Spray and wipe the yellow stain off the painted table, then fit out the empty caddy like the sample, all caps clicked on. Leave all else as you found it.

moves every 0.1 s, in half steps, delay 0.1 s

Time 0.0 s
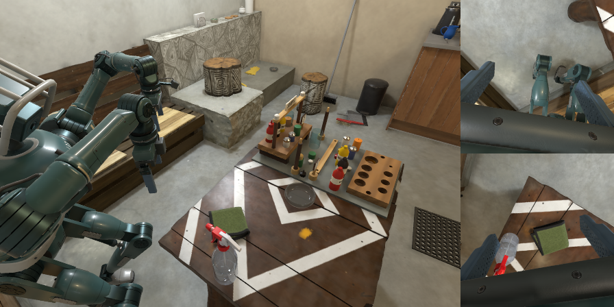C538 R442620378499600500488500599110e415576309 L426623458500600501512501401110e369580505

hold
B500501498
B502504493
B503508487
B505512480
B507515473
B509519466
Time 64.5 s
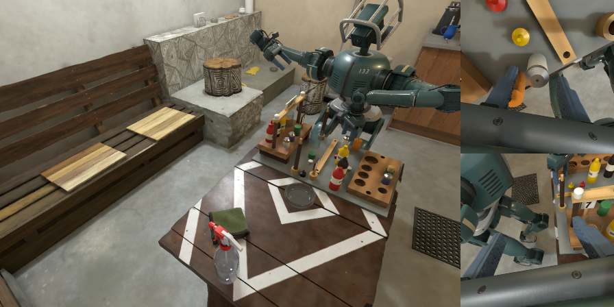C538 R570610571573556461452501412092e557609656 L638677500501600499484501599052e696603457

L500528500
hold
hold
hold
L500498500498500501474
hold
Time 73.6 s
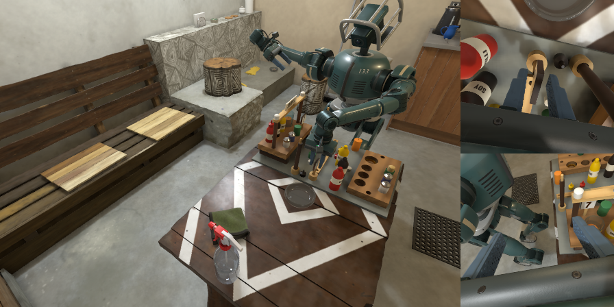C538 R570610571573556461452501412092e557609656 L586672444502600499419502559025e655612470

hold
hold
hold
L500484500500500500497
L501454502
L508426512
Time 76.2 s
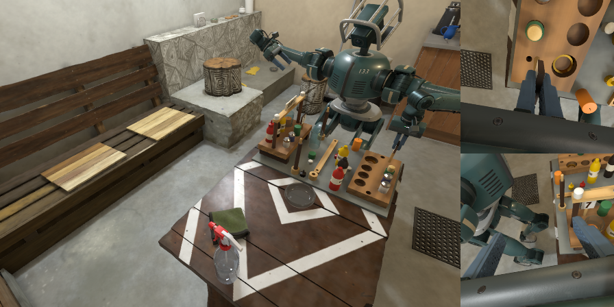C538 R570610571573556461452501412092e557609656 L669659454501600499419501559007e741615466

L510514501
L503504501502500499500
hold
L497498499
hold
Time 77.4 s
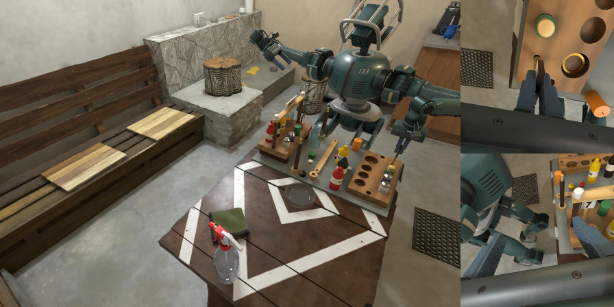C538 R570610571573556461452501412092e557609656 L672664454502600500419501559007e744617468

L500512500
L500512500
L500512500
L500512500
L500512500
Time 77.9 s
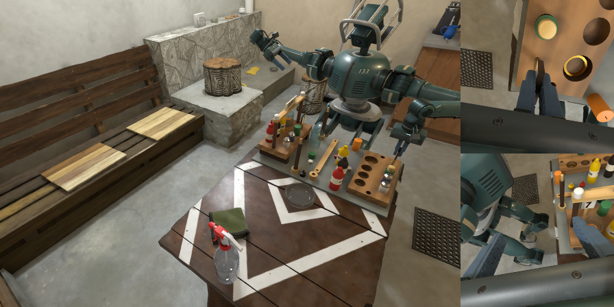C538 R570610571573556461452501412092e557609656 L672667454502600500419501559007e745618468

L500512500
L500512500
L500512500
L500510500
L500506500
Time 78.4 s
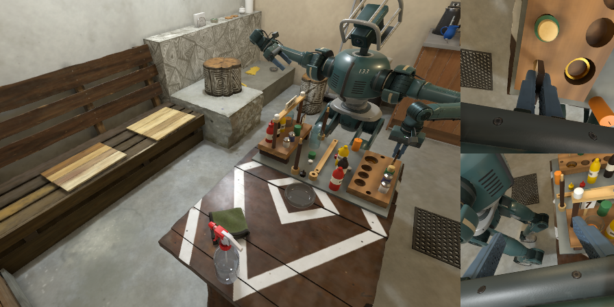C538 R570610571573556461452501412092e557609656 L672670454502600500419501559007e745619468

hold
hold
L500500500
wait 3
L500500500500500500540
L500500500500500500540
L500500500500500500540
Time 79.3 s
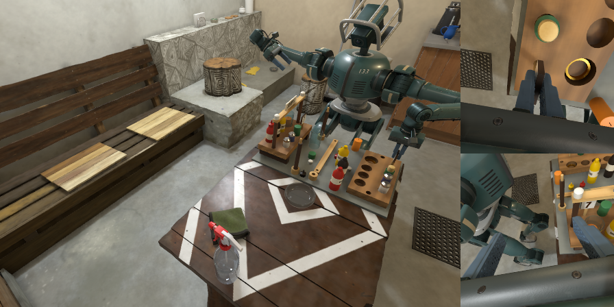C538 R570610571573556461452501412092e557609656 L672670454502600500419501559013e745619468

L500500500500500500534
hold
hold
hold
hold
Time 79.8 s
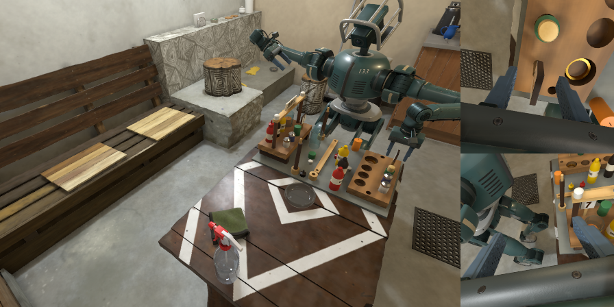C538 R570610571573556461452501412092e557609656 L672670454502600500419501559056e745619468

L498490501
L496462505500502500500
L490444521500506500500
L473448551498518501500
L457468577500528500500
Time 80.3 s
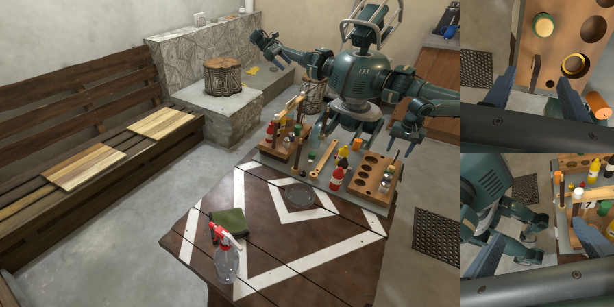C538 R570610571573556461452501412092e557609656 L671664456501600500420501560056e744617467

L451486591500532500500
L449502594500532500500e444462476
L451518593500532500500e437460476
L453532590500532500500
L456544580501530502500
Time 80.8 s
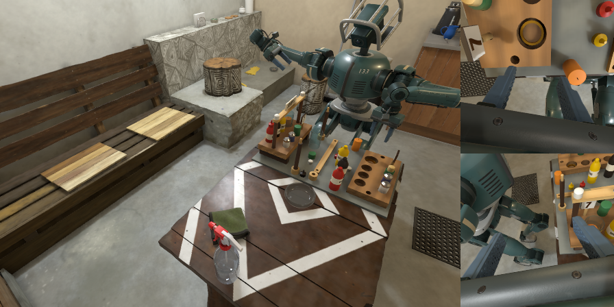C538 R570610571573556461452501412092e557609656 L659661478501600498440502580056e731608462

L463548569503526501500
L473544551503520501500
L481532533501514502500
L491516515
hold
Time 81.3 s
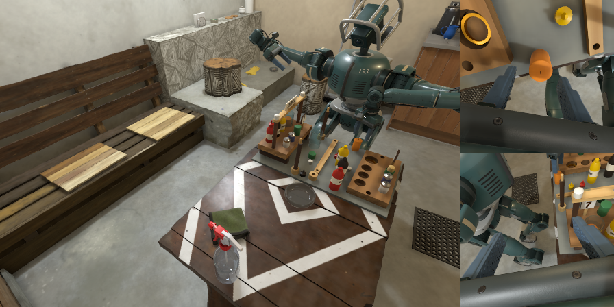C538 R570610571573556461452501412092e557609656 L650671494501600499458501591056e714606457

hold
L500524500
L500548500e492514495
L502554499e486516497
L500544500500502500500
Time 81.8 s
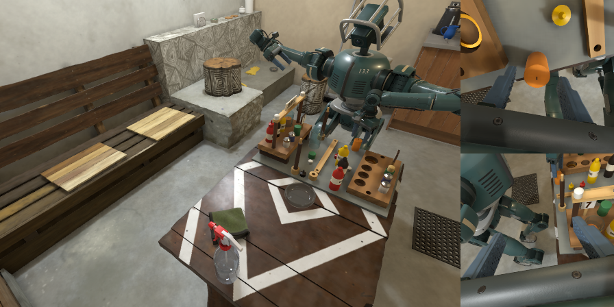C538 R570610571573556461452501412092e557609656 L650677494500600499459501591056e712608456

L500526500
hold
hold
hold
L500500500500500500474
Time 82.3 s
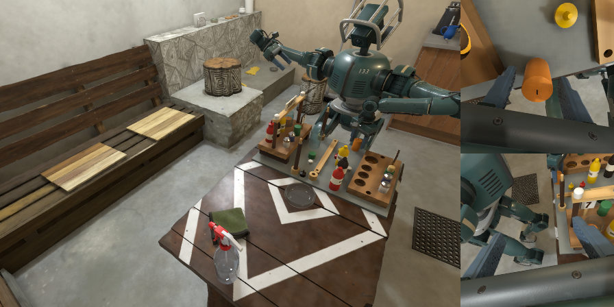C538 R570610571573556461452501412092e557609656 L650683494500600499460501591056e711610456

hold
hold
hold
hold
hold
L501484494500496500493
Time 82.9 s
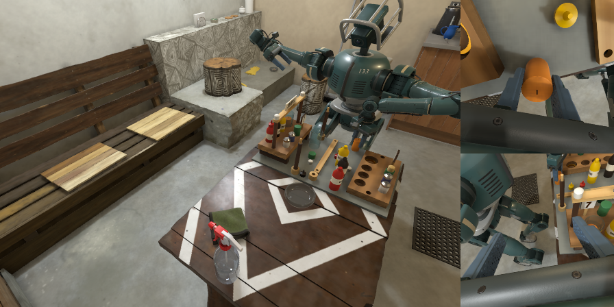C538 R570610571573556461452501412092e557609656 L650683494500600499460501591035e711610456

L503458486500488500504
L506436472500478500500
L508428457500470500500
L510442441500464500500
L515470426500462500500
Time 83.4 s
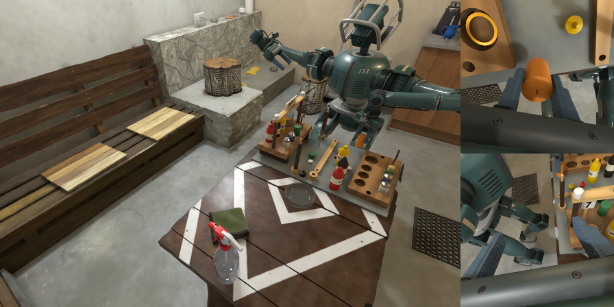C538 R570610571573556461452501412092e557609656 L651671489500600499447501585035e718607458

L518498420499462498500e545512511
L518512417499462498500
L512520430500468500500
L509528451500478500500
L506524472500488500500
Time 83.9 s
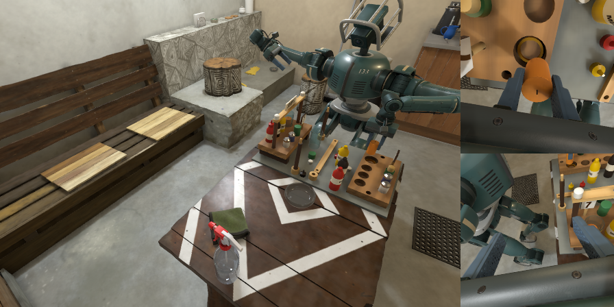C538 R570610571573556461452501412092e557609656 L655670469501600500422501562035e729611460

L502512489
hold
hold
hold
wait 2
L500504500
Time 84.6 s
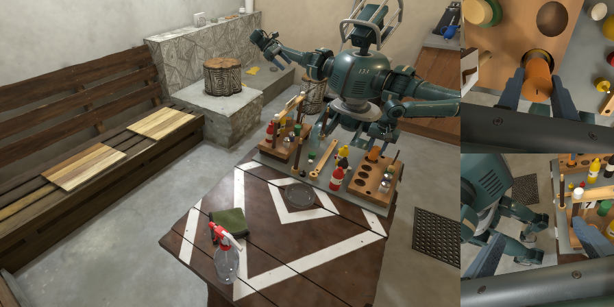C538 R570610571573556461452501412092e557609656 L656673466501600500419501558035e730612461

L500510500
L499512498
L499510498
L500510500
L500512500
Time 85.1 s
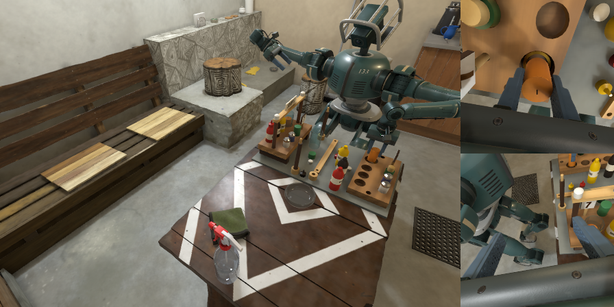C538 R570610571573556461452501412092e557609656 L656675466501600500419501558035e730613460

L500512500
L500512500
L500512500
L500512500
L500510500
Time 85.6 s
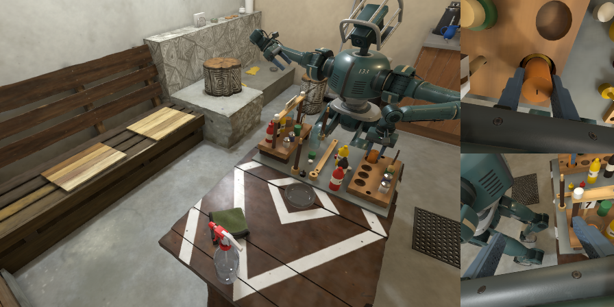C538 R570610571573556461452501412092e557609656 L656679466501600500419501558035e730614460

L500510500
L500512500
hold
L500502500
L500500500
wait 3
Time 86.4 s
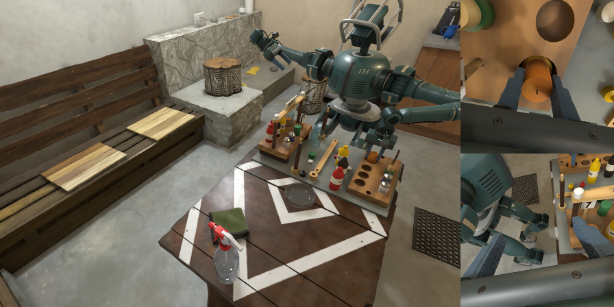C538 R570610571573556461452501412092e557609656 L656681466501600500419501558035e729614460

hold
hold
L500500500500500500527
hold
hold
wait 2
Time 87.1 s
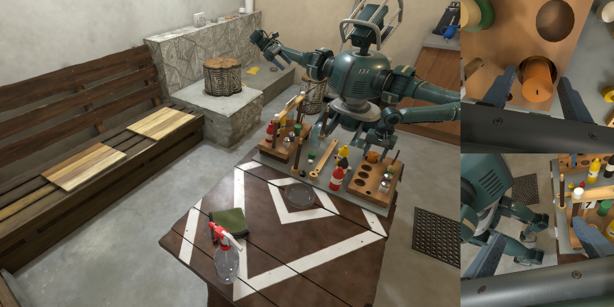C538 R570610571573556461452501412092e557609656 L656681466501600500419501558062e729614460

hold
L499484498
L496456498
L484436489498494501500
L459432474499486498500
